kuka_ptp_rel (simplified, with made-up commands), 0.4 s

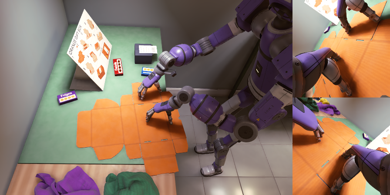R joints 48 19 -33 86 28 -66 16, 544 -82 822, -9 10 -99, 96 29 -6, 96, tips 15 -12 123, 21 106 124, 4 105 125, -13 107 122. L joints 46 20 -43 94 9 -73 15, 522 93 819, 4 26 -96, -92 39 7, 96, tips 15 12 123, 21 -105 124, 4 -106 125, -13 -107 122. Torso joints 478. Base. Camera 729 719 1773, -12 -63 -77, -99 12 6

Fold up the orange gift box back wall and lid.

R: PTP_REL {A1 -3.80, A2 2.27, A3 -0.80, A4 7.19, A5 -2.33, A6 -1.79, A7 5.10}
L: PTP_REL {A1 -1.91, A2 4.34, A3 -0.52, A4 4.82, A5 4.55, A6 2.02, A7 -4.87}
